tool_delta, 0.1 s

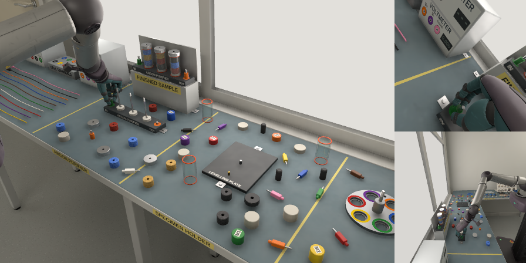R -357 624 1187, 1 100 0, 21 0 98, 10, tips 15 35 125, 24 59 125, 6 60 125, -10 43 56, -22 42 51. Base. Camera 665, -2 55 84, 100 4 0

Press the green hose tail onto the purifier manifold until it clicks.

R500499493500500500506t500498500i500504500m500504500r500499501l500500500 B500500500
